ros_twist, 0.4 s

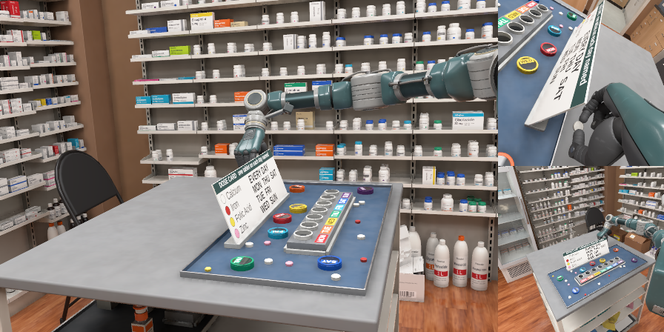R 551 -469 59, -15 9 -98, 54 84 0, 4, tips 18 32 107, 18 58 108, 6 44 67, -10 40 60, -21 40 54. Base. Camera 701 883 379, -9 -97 -21, -99 10 -5

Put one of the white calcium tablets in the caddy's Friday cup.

twist: {linear: {x: 0.018, y: 0.021, z: 0.177}, angular: {x: -0.07, y: -0.08, z: -0.08}}
gripper: {position: 0.001}
thumb: {thumb_x: 0.000, thumb_y: 0.000, thumb_z: 0.000}
index: {index_x: 0.000, index_y: 0.000, index_z: 0.000}
middle: {middle_x: 0.000, middle_y: 0.000, middle_z: 0.000}
ring: {ring_x: 0.000, ring_y: 0.000, ring_z: 0.000}
little: {little_x: 0.000, little_y: 0.000, little_z: 0.000}
cmd_vel: {linear: {x: 0.000, y: 0.000}, angular: {z: 0.000}}
